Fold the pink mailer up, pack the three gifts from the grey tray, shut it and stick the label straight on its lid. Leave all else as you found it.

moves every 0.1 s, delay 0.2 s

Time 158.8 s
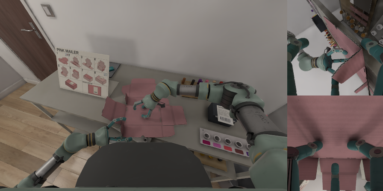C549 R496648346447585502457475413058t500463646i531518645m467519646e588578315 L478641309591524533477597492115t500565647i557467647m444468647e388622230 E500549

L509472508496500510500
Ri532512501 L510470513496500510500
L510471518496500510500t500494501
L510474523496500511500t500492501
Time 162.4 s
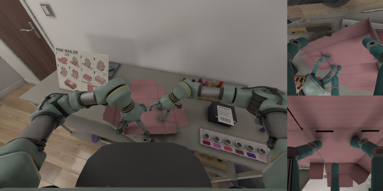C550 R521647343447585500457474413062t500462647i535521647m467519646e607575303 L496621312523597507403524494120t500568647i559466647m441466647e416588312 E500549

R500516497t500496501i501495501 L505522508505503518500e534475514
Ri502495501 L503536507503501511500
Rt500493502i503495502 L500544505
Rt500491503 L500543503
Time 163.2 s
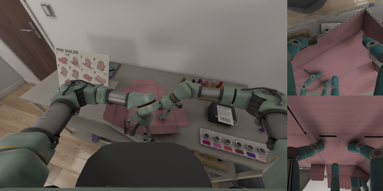C550 R522648345447585502458476413054t500467645i528522645m467519646e607576304 L498639317491598515400491500120t500568647i559466647m441466647e434581320 E500549

Rt500486504i510495503 L499493516499500499500
Rt500485503i511495502 L499483524496500497500
Rt500484503i512494502 L499478532493500495500
Rt500484503i514494502 L498481535490500494500i499500500
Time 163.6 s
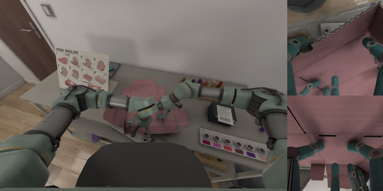C549 R521648345447585503458476413054t500467645i528521646m467519646e607576304 L498645320491599515400491500120t500568647i559466647m441466647e433585319 E500549

Rt500483503i515494502 L498487536487500493500
Rt500482503i516494502 L498495534486500492500i498500500
Ri517494502 L498510526486500491500i497500500
Rt500481504i518494502 L499522516487500492500i495500501
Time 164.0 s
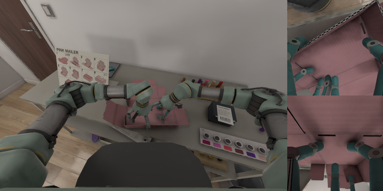C549 R521648345447585503457476413055t500465645i528520646m467519646e607576304 L498639330497600505400497501121t500568647i561466646m441466647e430581320 E500549

Ri519496502 L499529507491500494500i492500501
Rt500482503i520496501 L499529503i488501502
Ri520497502 L499529502i484502504
Ri521499501 L499528503i481504505
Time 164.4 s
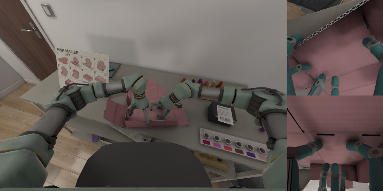C549 R521647345447585503457476413056t500463646i529517646m467519646e607576305 L498643336506599488400507501127t500568647i569464644m441466647e429586318 E500549

Rt500485502i521500502 L499522504502498502500i478505506
Ri521502502 Li481506505m502501500
Rt500488502i522503502 Lt500493502i479509506m510506502
Rt500489502i522504502 Lt500487502i473513506m518510502
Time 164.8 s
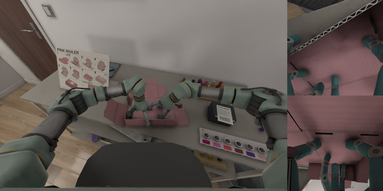C549 R521647346447585504457477413058t500460647i530514645m467519646e607576306 L498648337508599487400508502128t500569646i569463642m441466647e429589317 E500549

Rt500490502i523505502 Lt500485502i472513506m520512502
R501515497i524506502 Lt500487501i475510505m515509501
R501504497t500491502i524507503e499498501 Lt500493501i481507505m504503500
R502492496495501500500t500498501i508503503m503498500 Lt500498501i486504505m497499500
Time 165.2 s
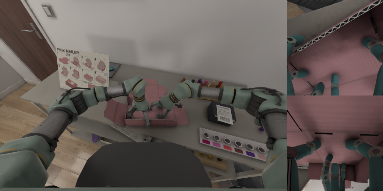C549 R521647346447585504457477413058t500460647i530514645m467519646e607576306 L498648337508599488400508502115t500566647i565467643m450471648e429589318 E500549

R508486496489509503500t500504500i499502502 Lt500500501i489502504m494497500
R514482496483518506500t500513499i494501500m504498501 Lt500502500i490502504m492496500
R518481496479526507500t500507499i491499499m503498501 Lt500503500i492501503m492494500
R520482494477528507500t500507499i494498499m504498500 Lt500504500i493501503m491494500
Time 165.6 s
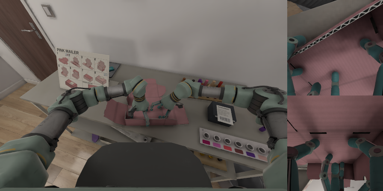C549 R522646344447585501455473415063t500458648i537517648m469518646e608575305 L498649337507599489400507502110t500563648i563467644m453474648e429589317 E500549

R520483494477529507500t500508498i489494497m509495498 Li494501503m491493500
R521484494477528508500t500520493i476486489m523487490 Lt500505499m491494499
R520484494477528508500t500505499i494497498m506496498 Lm492494499
R520484493477528508500t500495502i507504502m494503502 Li493502502
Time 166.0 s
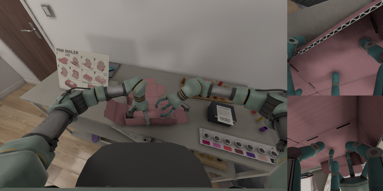C549 R529640342439580498436450443045t500469646i526515646m474515646e615574299 L498649337507599490400507501112t500564648i564465645m451473648e429589317 E500549

R519483490478527508500 Li493502502m493495500
R518483485481526510500i509505503 Lt500505500
R517480472487521515500
R515478458494516519500 Li494501502
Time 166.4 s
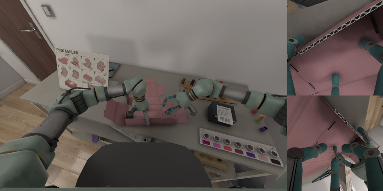C549 R536634339432573499428432482038t500472646i523513645m477513645e622574290 L498649337507599489400507501116t500564647i564465645m447470647e429589316 E500549

R512482447499513520500
R508491446502511518500
R502514460501508512500
R498532480501505506500
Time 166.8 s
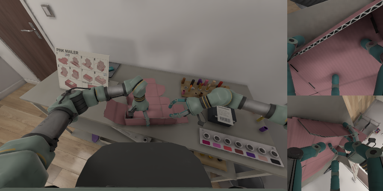C549 R541627327419558508442419505044t500470647i526515646m474515646e634574273 L498649337507599490400507501117t500564647i564465645m446470647e429589316 E500549

R495532507500501501500
R493519527500498500500
R489505537500494500500
R482501536500491500500
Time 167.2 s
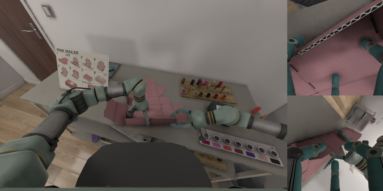C549 R541634318414549516451413508044t500470647i526515646m474515646e636578263 L498649338507599490400507501117t500564647i564465645m445470647e429589317 E500549

R474499528500489499500e475509541
R467499520500487499500e473507542
R463499509500486499500
R463499499500485500500
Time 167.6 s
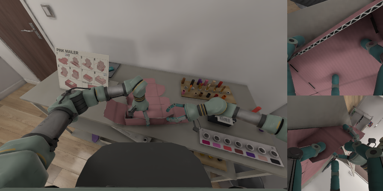C549 R536635330413549508451413504044t500469647i526515646m474515646e630583274 L498649337507599490400507501117t500564647i564465645m446470647e429589317 E500549

R467499489500486500500
R472499483500487500500
R479500480500490500500
R486500480500493500500
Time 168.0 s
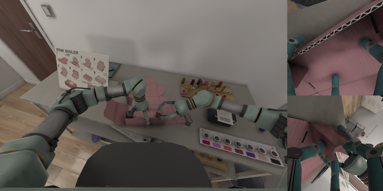C549 R525635330414550493450413495045t500469647i526515646m474515646e621585286 L498649337507599490400507501117t500564647i564465645m446469647e429589316 E500549

R491500485499496500500
R494500490t500502499
R501501506497502500500t500503499
R510501522497507500500t500504499
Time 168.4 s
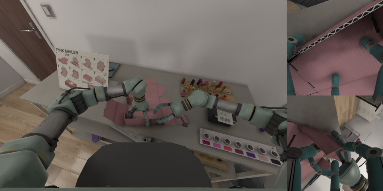C550 R520635325415551486451414489045t500468647i526515646m474515646e619585288 L498649336507599490400507502118t500565647i567467644m447470647e429589316 E500549

R525500537499512497500t500504500
R537499546500514494500
R544500549500513492500t500500501
R543503551500509492500t500498500
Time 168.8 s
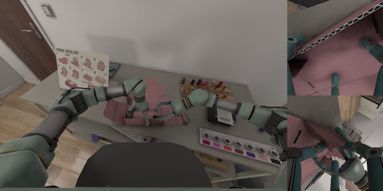C549 R522635329415551488450414492044t500470646i526515646m474515646e620585289 L498649337507599490400507502118t500565647i566466644m447469647e429589317 E500549

R540506553500505492500t500498500
R537509554500502493500
R534513553500501494500
R532517550500500495500
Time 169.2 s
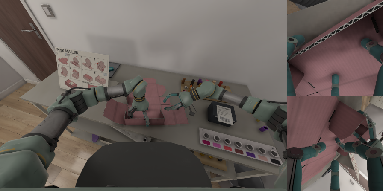C549 R538636349419559500441419499044t500470646i526515646m474515646e619581291 L498649337507599490400507502118t500565647i566466644m447470647e429589317 E500549

R521523535500500496500
R508526520
R492521506
R482511501
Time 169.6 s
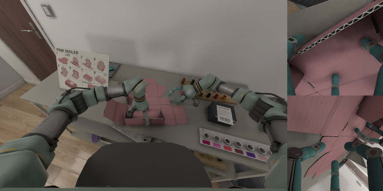C549 R549642365422563500437422500044t500469646i526515646m474515646e609581300 L498649337507599490400507502118t500565647i566466644m447470647e429589316 E500549

R482504500
hold
Rt500495502
Rt500494502
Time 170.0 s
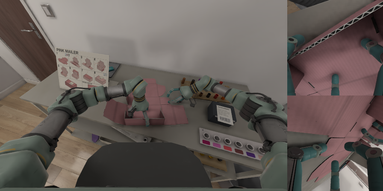C549 R546646367423564500436423500042t500473645i526515646m474515646e605584303 L498649337507599490400507502118t500565647i566466644m447470647e429589317 E500549

Rt500493502
Rt500492502
R496501500t500492503
R496500500500499500500t500491503
R496498501
R496496501t500492502
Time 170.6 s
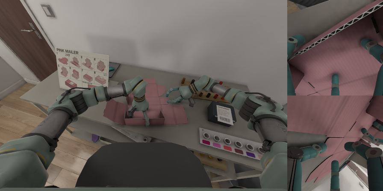C549 R545646367423564500436423500043t500472646i526515646m474515646e605584303 L498649337507599490400507502118t500565647i566466644m446470647e429589317 E500549

R495490501t500492502
R494482501
R490473501
R484467502t500503499
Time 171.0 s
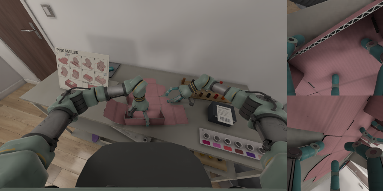C549 R544644367424564500436424499047t500465648i526515646m474515646e605583303 L498649337507599490400507502118t500565647i565466644m446470647e429589316 E500549

R474467501t500506498
R464471502
R455482502500500497500
R451494503500500495500
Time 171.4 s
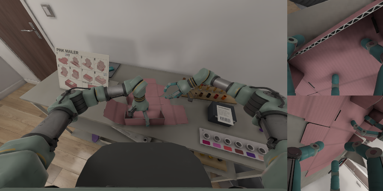C549 R539634368423564500436423499046t500467647i526515646m474515646e606578304 L498649337507599490400507502118t500565647i565466644m446470647e429589316 E500549

R453510503500500495500t500501500
R459524503
R467538503500500497500
R474543504500500496500
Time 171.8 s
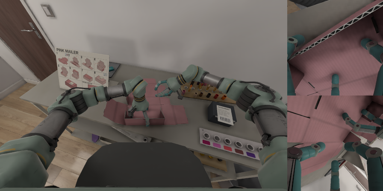C549 R523633369426568500432426499044t500469646i526515646m474515646e601576309 L498649337507599490400507502118t500565647i565466644m446470647e429589316 E500549

R484533503
R493516502501500497500
R504494502501500492500t500504499i494497498m506497498
R511481502501500484500t500509497i486492495m514492495
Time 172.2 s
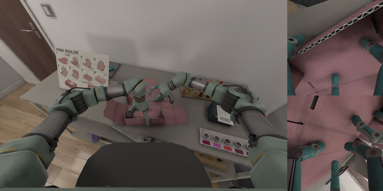C549 R515645370429570499430429499044t500471646i526515646m474515646e590582312 L498649337507599490400507502118t500565647i565466644m446470647e429589316 E500549

R519476504500501477500t500519492i474486487m525486487
R524482503500501473500t500522490i474485484m526485484
R529493503500500471500t500495504i506504505m494504505
R529500503500500470500t500491508i510506510m490507510
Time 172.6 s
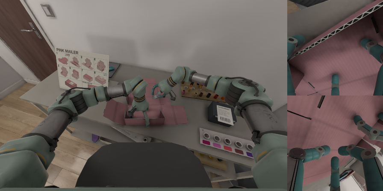C549 R519641371443582500418443499007t500484641i509505639m491505639e591574314 L498649337507599490400507502118t500565647i565466644m446470647e429589316 E500549

R523504503500500471500t500492507i508506509m492506509
R514504502500500473500t500503502i501501503m499501503
R506503501500500482500t500512500i497498501m503498501
R502502500500500490500t500485504i496498500m504498500
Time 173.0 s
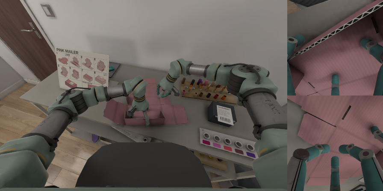C549 R530641372474597501403474499021t500480647i515509646m485509646e587562318 L498649337507599490400507502118t500565647i565466644m446470647e429589316 E500549

R499501500t500460499i495497500m505497500
R496501500t500468499i495497500m505497500
R496500499t500493496i495497500m505497500
R497499498t500507498i495497500m505497500
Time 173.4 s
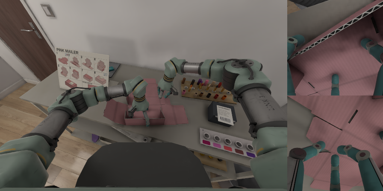C549 R531642372486599501401486499028t500459650i511506647m489506647e581558321 L498649337507599490400507502118t500565647i565466644m446469647e429589316 E500549

R499499498501500500500t500505499i495497499m505497499
Rt500505500
Rt500505500
Ri497499499
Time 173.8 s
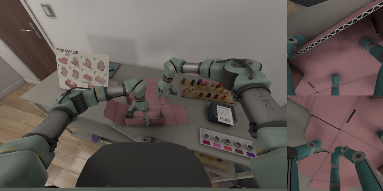C549 R530642371486599501401486499021t500460647i507503647m493503647e581558321 L498649337507599490400507502118t500565647i565466644m446469647e429589316 E500549

Rt500505500
Rt500505500
Rt500505500
R499500501t500505500
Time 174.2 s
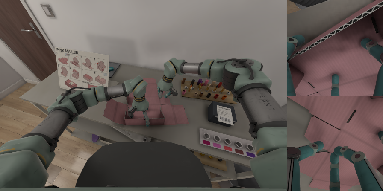C549 R530642371486599501401486499016t500466647i507502647m493503647e581558321 L498649337507599490400507502118t500565647i565466644m446469647e429589316 E500549

R498500502t500505500
Rt500505500
R499500501t500505500
Rt500505500
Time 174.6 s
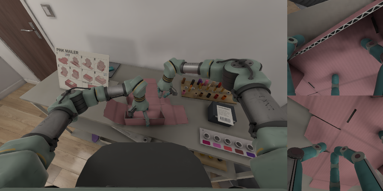C549 R530642371486599501401486499012t500472647i507502647m493503647e581558321 L498649337507599490400507502118t500565647i565466644m446470647e429589316 E500549

Rt500505500
Rt500505500
Rt500505500
Rt500505500
